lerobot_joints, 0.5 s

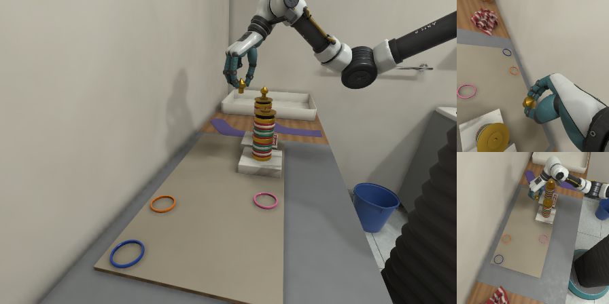R joints 37 41 90 50 -91 -13, 542 -439 313, 0 0 -100, 96 28 0, 22, tips 16 28 124, 24 66 125, 6 65 125, -10 43 56, -22 41 51. Torso joints 447. Base. Camera 733 240 438, -20 -87 -45, -98 21 2
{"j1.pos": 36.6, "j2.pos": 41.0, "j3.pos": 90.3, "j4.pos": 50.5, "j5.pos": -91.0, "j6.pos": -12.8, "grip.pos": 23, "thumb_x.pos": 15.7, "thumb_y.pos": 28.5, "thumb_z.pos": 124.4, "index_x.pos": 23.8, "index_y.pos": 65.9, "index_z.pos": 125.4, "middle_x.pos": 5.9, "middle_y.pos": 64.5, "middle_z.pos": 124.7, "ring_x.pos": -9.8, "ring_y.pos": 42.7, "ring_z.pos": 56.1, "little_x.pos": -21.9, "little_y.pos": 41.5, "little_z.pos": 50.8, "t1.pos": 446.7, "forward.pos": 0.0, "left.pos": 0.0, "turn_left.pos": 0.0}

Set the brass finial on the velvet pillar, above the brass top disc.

{"j1.pos": 32.6, "j2.pos": 51.2, "j3.pos": 89.7, "j4.pos": 73.8, "j5.pos": -92.1, "j6.pos": -32.7, "grip.pos": 7, "thumb_x.pos": 18.1, "thumb_y.pos": 47.5, "thumb_z.pos": 118.9, "index_x.pos": 22.1, "index_y.pos": 54.5, "index_z.pos": 122.2, "middle_x.pos": 5.6, "middle_y.pos": 57.1, "middle_z.pos": 121.7, "ring_x.pos": -9.9, "ring_y.pos": 43.0, "ring_z.pos": 56.0, "little_x.pos": -21.4, "little_y.pos": 41.3, "little_z.pos": 50.9, "t1.pos": 446.7, "forward.pos": 0.0, "left.pos": -0.1, "turn_left.pos": 0.0}
